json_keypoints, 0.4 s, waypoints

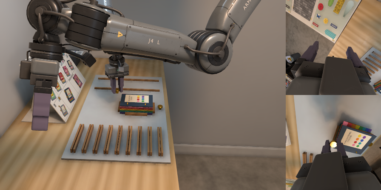R 274 -247 924, 0 0 -100, -100 -2 0, 24. L 635 266 1177, 25 28 -93, -12 -94 -31, 94. Base. Camera 657 779 1496, -39 -78 -48, -90 43 4
{"right": {"points": [274.1, -246.3, 1044.0, 296.0, -246.2, 924.0, 252.4, -247.2, 924.0]}, "left": {"points": [604.8, 232.7, 1288.1, 627.9, 212.1, 1158.9, 641.2, 319.6, 1194.4]}, "base": [0.0, 0.0, 0.000]}

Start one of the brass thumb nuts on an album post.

{"right": {"points": [252.2, -191.3, 1036.7, 268.5, -181.5, 916.7, 235.6, -201.9, 916.8]}, "left": {"points": [605.0, 233.4, 1288.3, 628.2, 212.7, 1159.1, 641.5, 320.3, 1194.6]}, "base": [0.0, 0.2, 0.000]}
